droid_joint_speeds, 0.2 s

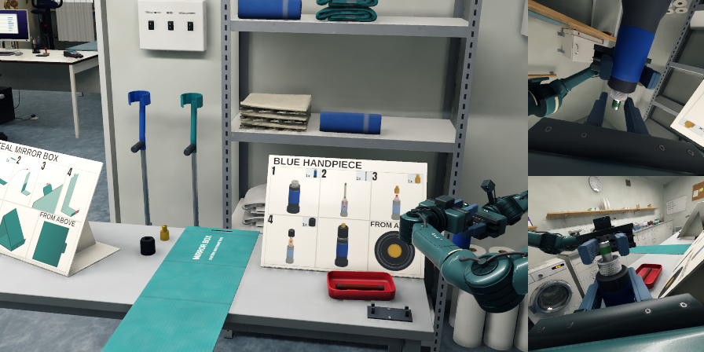R joints 33 58 -68 110 14 21 -143, 433 -82 148, 43 90 1, 90 -43 0, 42. L joints 55 19 -70 75 -32 61 -92, 423 -100 202, -37 -93 0, 93 -37 -1, 30. Torso joints 468. Base. Camera 207 1359 745, 44 -84 -32, -88 -47 1

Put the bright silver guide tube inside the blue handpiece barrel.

[0.00, 0.00, 0.00, 0.00, 0.00, 0.00, 0.00, 0.71, 0.00, 0.00, 0.00, 0.00, 0.00, 0.00, 0.00, 0.72, 0.000, 0.000, 0.000, 0.00]
